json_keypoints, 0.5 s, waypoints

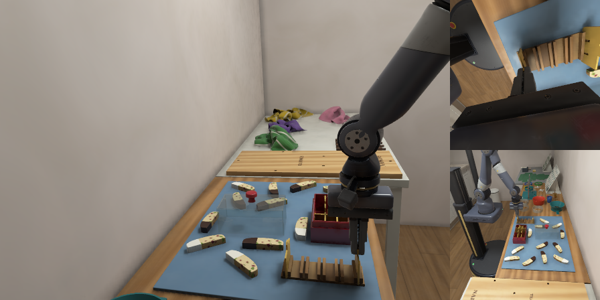R 365 -40 75, 0 0 -100, 100 10 0, 2. Base. Camera 360 604 463, 37 -89 -27, -93 -36 -8
{"arm": {"points": [364.5, -40.0, 195.5, 354.0, -41.2, 75.5, 375.6, -39.1, 75.5]}, "base": [0.0, 0.0, 0.000]}

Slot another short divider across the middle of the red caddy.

{"arm": {"points": [367.2, -50.2, 255.9, 357.6, -50.5, 135.8, 377.6, -50.4, 135.9]}, "base": [0.0, -0.1, 0.000]}
